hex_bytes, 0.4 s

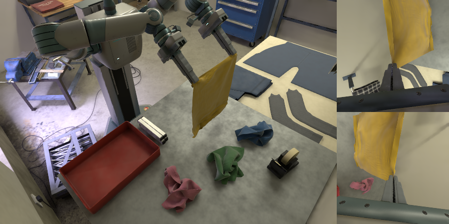R 67 497 616, 56 61 -56, 44 -79 -43, 3. L 238 497 786, 56 61 -56, -44 79 43, 2. Base. Camera 887, -4 73 68, 100 5 0

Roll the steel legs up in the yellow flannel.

7FA8B891B8007FB827F5581174891C7E37EE818F67800800800
